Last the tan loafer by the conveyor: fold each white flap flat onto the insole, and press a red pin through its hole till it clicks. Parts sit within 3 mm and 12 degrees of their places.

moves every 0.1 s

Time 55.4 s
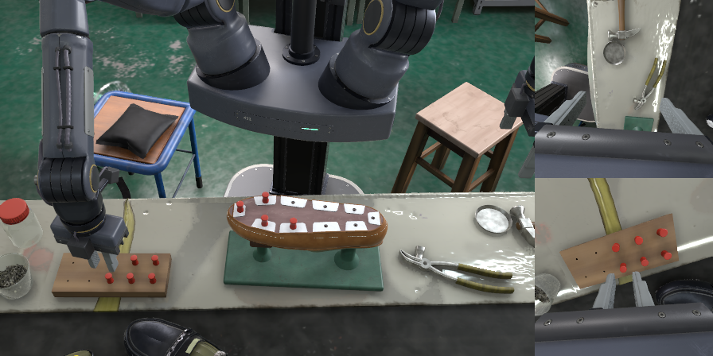C548 R426708382500600501598500479025e423599442 L608664415500600500497500400110e591561478

R499513500
R500506500
hold
hold
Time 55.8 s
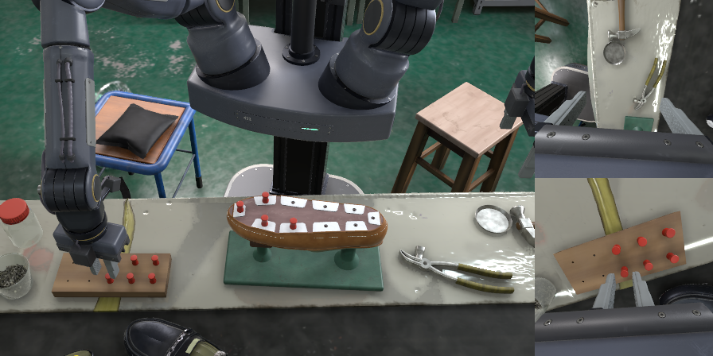C548 R426712381500600500598500479025e423602441 L608664415500600500497500400110e591561478

hold
hold
hold
R501499501
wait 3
R500502501
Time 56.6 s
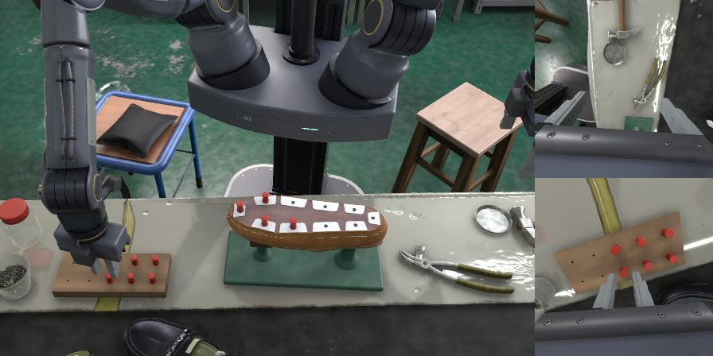C548 R426711381500600500598500479025e423601441 L608664415500600500497500400110e591561478

R500506501
R500512501
R499515501
R499514502
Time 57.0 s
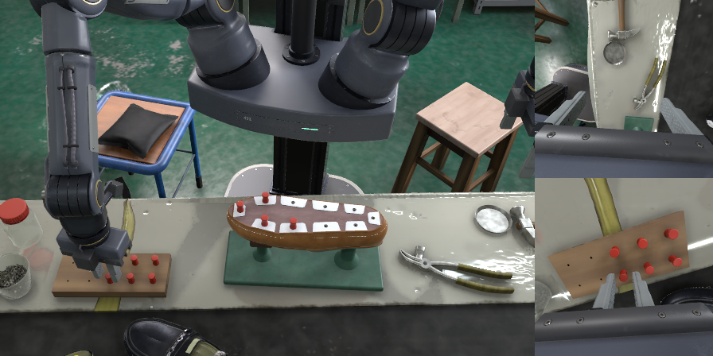C548 R426716381500600500598500479025e423604439 L608664415500600500497500400110e591561478

R500510502
R500504501
hold
hold
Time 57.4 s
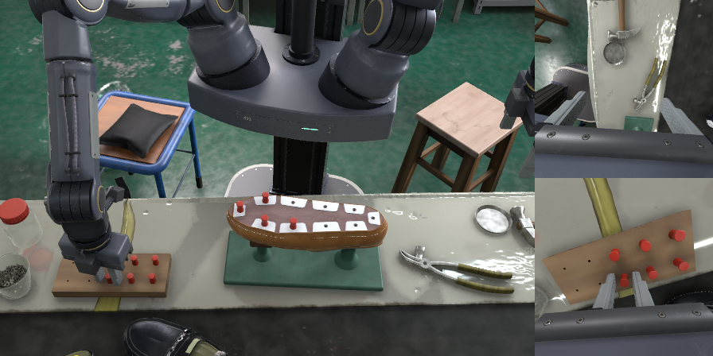C548 R426719381500600500598500479025e423606438 L608664415500600500497500400110e591561478

R500500501500500500475
hold
hold
hold
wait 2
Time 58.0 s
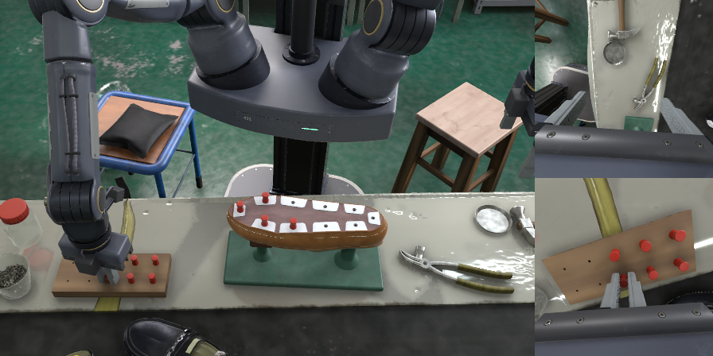C548 R426719381500600500598500479011e423606438 L608664415500600500497500400110e591561478

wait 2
R501492501
R501484501
R501470501
R503460501
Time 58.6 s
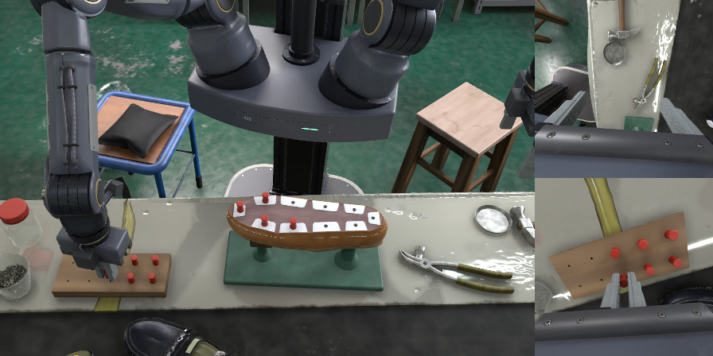C548 R426713382500600500598500479011e423602440 L608664415500600500497500400110e591561478

R510452503
R519452505e507472517
R529454508
R537459510
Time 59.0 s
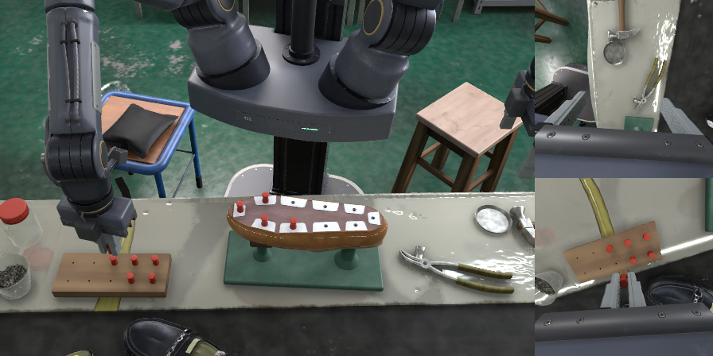C548 R433694383499600500598501479011e426590447 L608664415500600500497500400110e591561478

R543463511
R546467512
R549472512
R550478513
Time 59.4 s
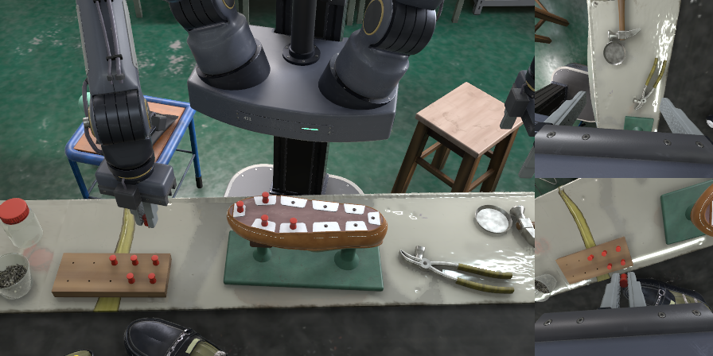C548 R451680388499600500598501478011e434580452 L608664415500600500497500400110e591561478

R554484514
R554489514
R555493514
R555495515
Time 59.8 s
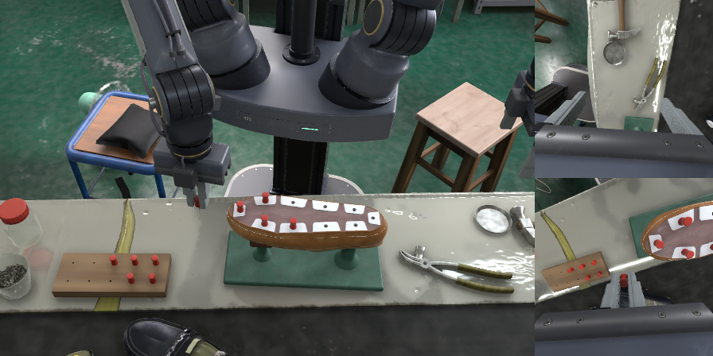C548 R473675394499600500598501478011e443575453 L608664415500600500497500400110e591561478

R556496515
R555497514
R555498514e524501492
R553500514
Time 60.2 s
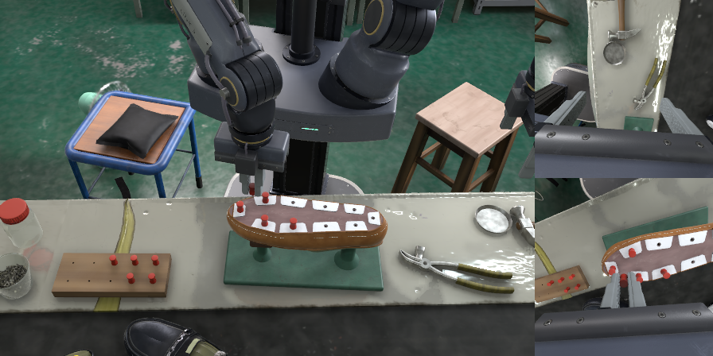C548 R496674400499600500598501478011e454574451 L608664415500600500497500400110e591561478

R544505512
R535510509
R520514506
R508514503
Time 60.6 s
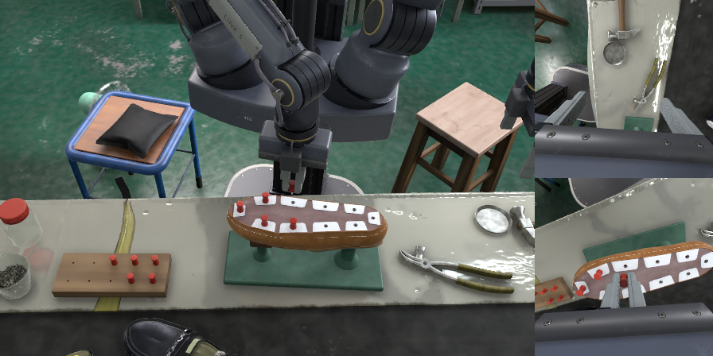C548 R511678404499600500598501479011e463576448 L608664415500600500497500400110e591561478

R501509502
hold
hold
R499499501
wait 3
R498499501
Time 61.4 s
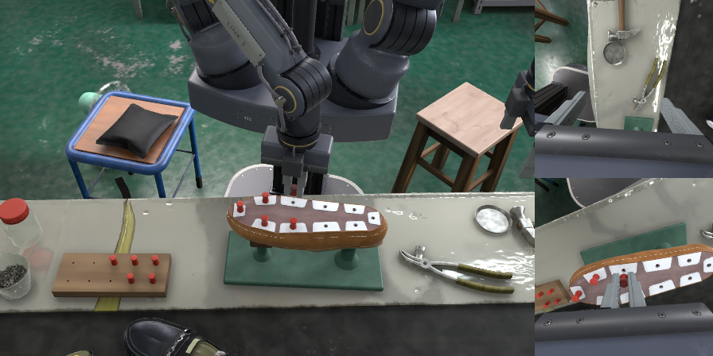C548 R512680404500600500598501479011e464577447 L608664415500600500497500400110e591561478

hold
hold
hold
R500504501
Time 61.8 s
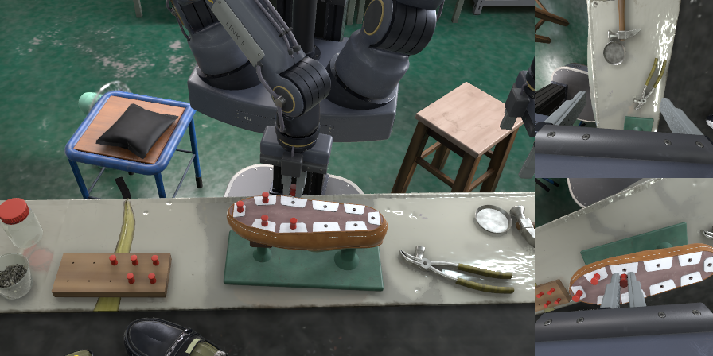C548 R511680404500600500598500479011e464577447 L608664415500600500497500400110e591561478

R500508501
R500510501
R500510501
R500514502
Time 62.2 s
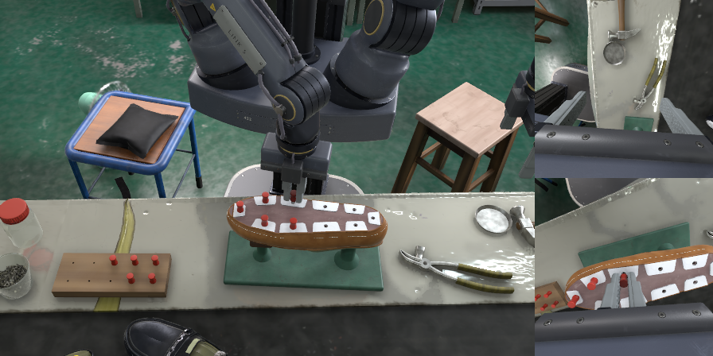C548 R512684404499600500598501478011e465578446 L608664415500600500497500400110e591561478

R499517502
R499519501
R499520501
R499520501
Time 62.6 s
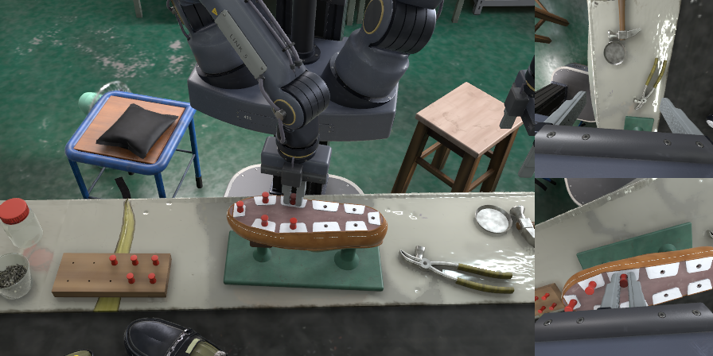C548 R512687404499600500598500478011e466579444 L608664416500600500497500400110e591561478

hold
hold
R499512501
R499508501
R499504501
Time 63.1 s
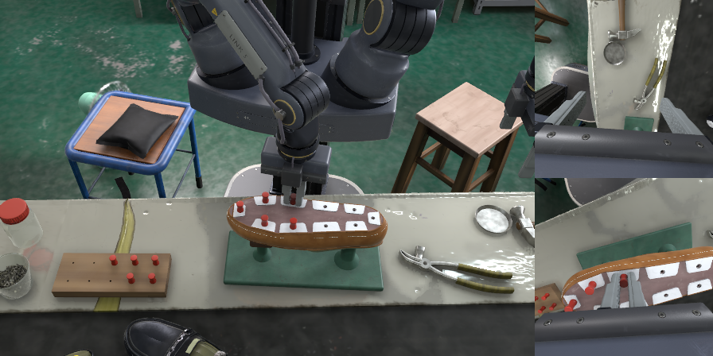C548 R512687404500600500598500478011e466579445 L608664415500600500497500400110e591561478

R499500501
R500499501
hold
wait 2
R500499501500500500514
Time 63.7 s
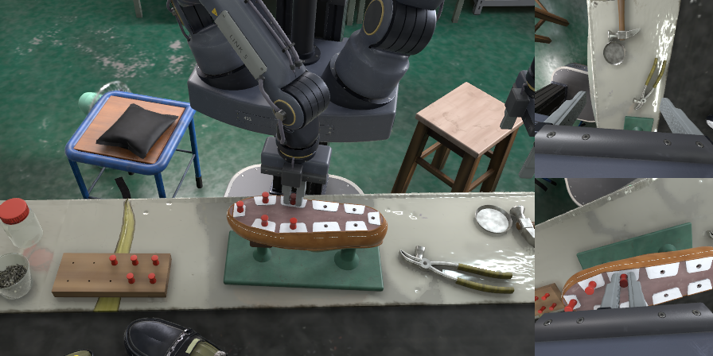C548 R512687404499600500598500478011e466579445 L608664415500600500497500400110e591561478

hold
hold
hold
R499498501
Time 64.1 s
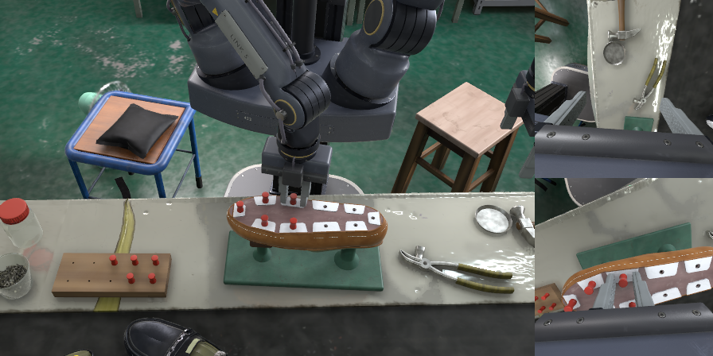C548 R512687404499600500598501479025e466579445 L608664415500600500497500400110e591561478

R499493501
R498486501
R494479501
R488476500
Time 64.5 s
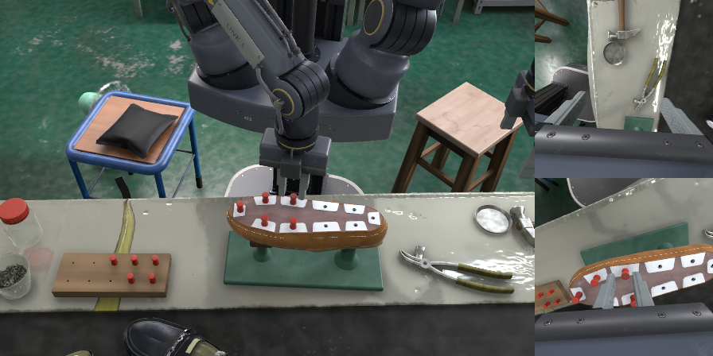C548 R510680404499600500598501479025e464577447 L608664415500600500497500400110e591561478

R475482498
R462490496
R451497495
R445500494
